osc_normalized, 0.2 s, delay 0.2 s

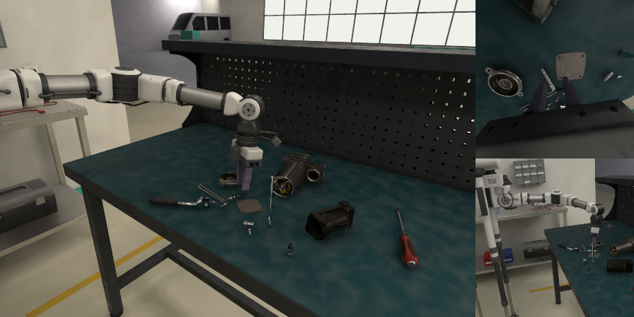R 753 -340 57, -11 3 -99, -46 -89 2, 30. Camera 124 -827 478, 72 58 -40, 63 -78 1

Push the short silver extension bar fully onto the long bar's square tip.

[0.003, 0.016, -0.006, 0.033, 0.059, 0.077, 0.45]
